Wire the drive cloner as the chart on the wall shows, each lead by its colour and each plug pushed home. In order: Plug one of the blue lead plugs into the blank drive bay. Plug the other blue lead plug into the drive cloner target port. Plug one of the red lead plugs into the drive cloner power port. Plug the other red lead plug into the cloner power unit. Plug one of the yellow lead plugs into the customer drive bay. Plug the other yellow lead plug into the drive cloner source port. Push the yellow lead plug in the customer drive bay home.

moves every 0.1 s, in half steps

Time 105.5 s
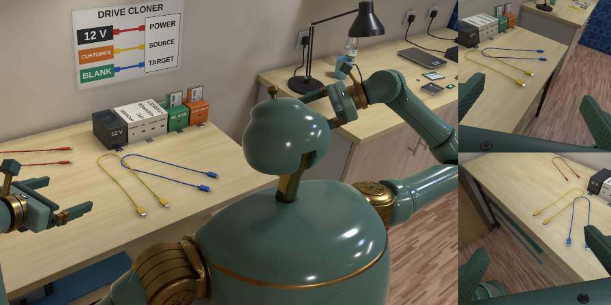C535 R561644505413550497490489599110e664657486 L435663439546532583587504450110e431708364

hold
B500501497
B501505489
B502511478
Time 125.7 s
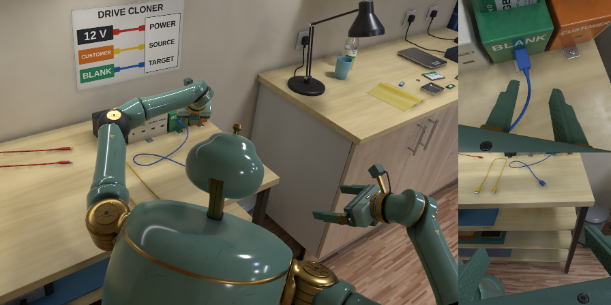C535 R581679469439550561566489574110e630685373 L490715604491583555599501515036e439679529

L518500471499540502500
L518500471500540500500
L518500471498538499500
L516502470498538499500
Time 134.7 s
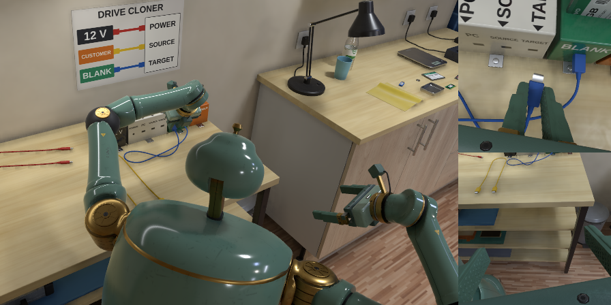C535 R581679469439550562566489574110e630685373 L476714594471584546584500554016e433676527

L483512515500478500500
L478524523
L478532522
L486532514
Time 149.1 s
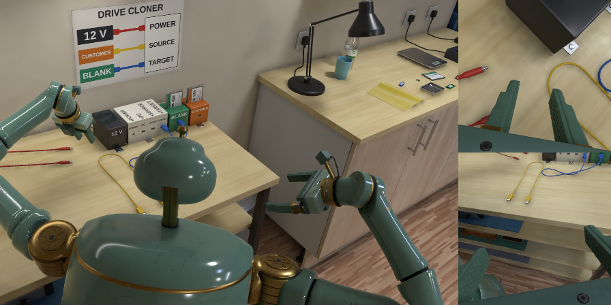C535 R550679474428550547549489586110e618685390 L411713560522588541593494463036e365686478

L478504489503540497500
L478504489503538497500
L478504489505538498500
L478504489504538500500
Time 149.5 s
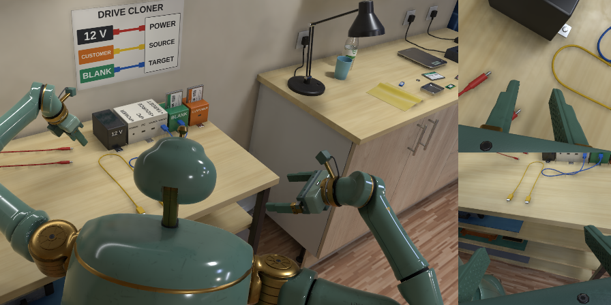C535 R550679474428550547549489586110e618685390 L407714558534586536579494439036e362689475

L478504489504540500500
L478504489503540497500
L477504488503538497500
L477504488504538500500
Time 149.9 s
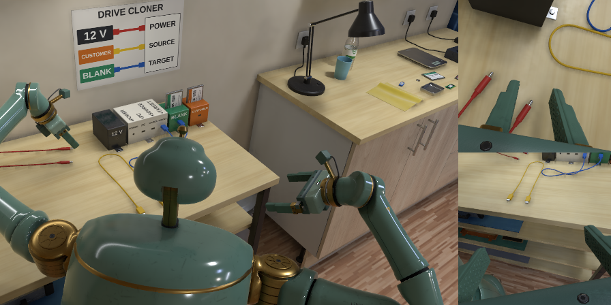C535 R550679474428550547549489586110e618685390 L402715557543585529561496421036e361690474

L477504488504540500500
L477504488504540500500
L479504487505536498500
L481502488504532500500
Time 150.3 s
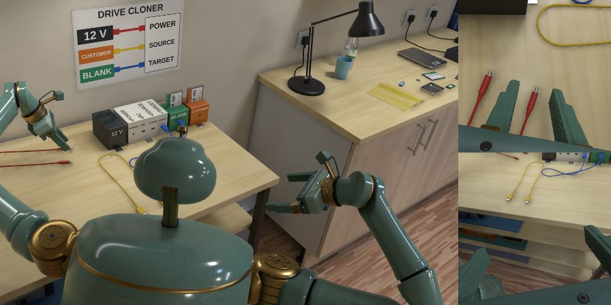C535 R550679474428550547549489586110e618685390 L398716555551584519538499407036e362690475

L484502491503526499500
L489500496500518500500
L495500496500510500500
hold
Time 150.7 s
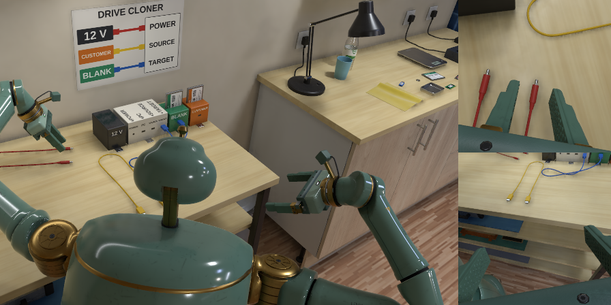C535 R550679474428550547549489586110e618685390 L395716553553584513524500403036e363689476

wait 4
L498500499
hold
hold
hold
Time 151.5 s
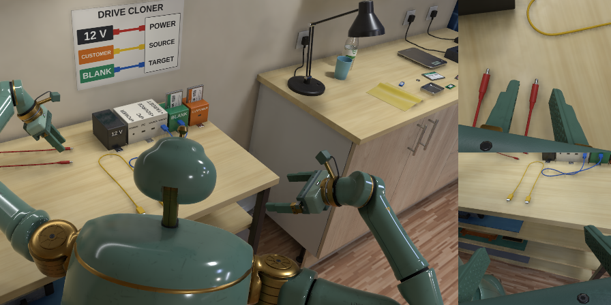C535 R550679474428550547549489586110e618685390 L395716553553584513524500403036e363690476

L502518494
L505540493
L505558493
L505558493
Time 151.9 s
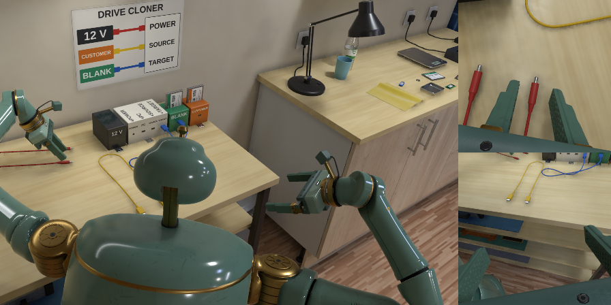C535 R550679474428550547549489586110e618685390 L396724553553584513524500403036e361693475

L504544495
L501526496
L499512497
hold
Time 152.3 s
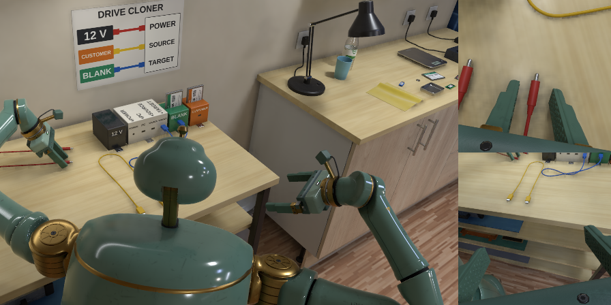C535 R550679474428550547549489586110e618685390 L396730552553584513524500403036e360695473

L500500500
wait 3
L501498498500498500464
hold
L498498499500500500500
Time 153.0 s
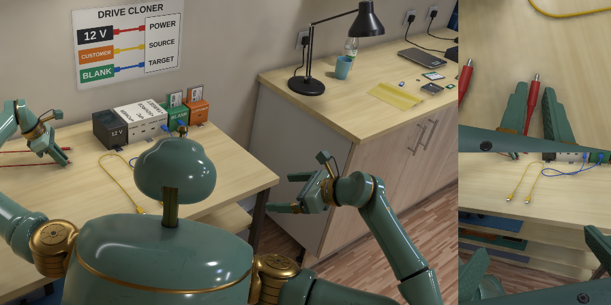C535 R550679474428550547549489586110e618685390 L396731552553584514525500403019e360695473

hold
hold
hold
L506490502500496500500
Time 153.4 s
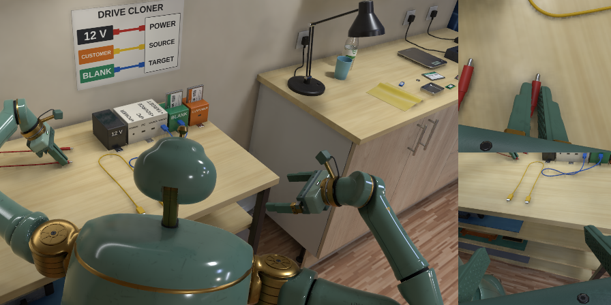C535 R550679474428550547549489586110e618685390 L396730552553584513525500403009e360695473

L513472505500490500500
L523450512502482501500e502480501
L535434516502474501500
L542436519500470500500
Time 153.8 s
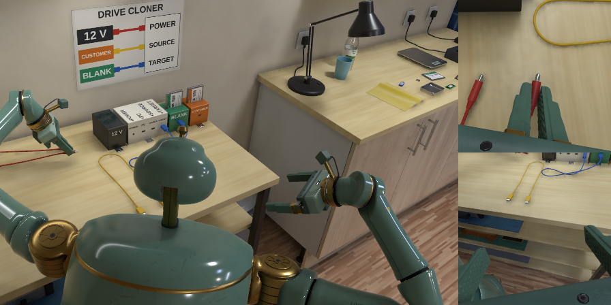C535 R550679474428550547549489586110e618686390 L402720555550584521539500408009e361692474

L543452517500468500500
L540472514502466501500
L534484512503462499500
L533490509501462498500
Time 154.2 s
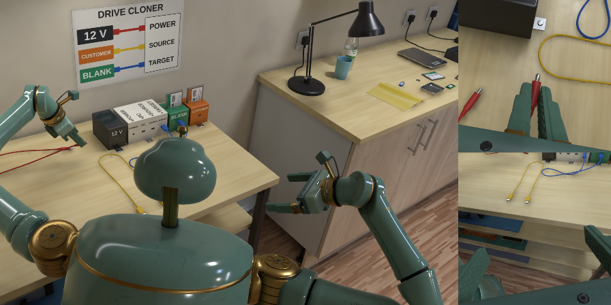C535 R550679474428550547549489586110e618685390 L410715558544584533561500421009e362690475

L535494510500462500500
L539496511500462500500
L539498509502460501500
L539498509502460501500
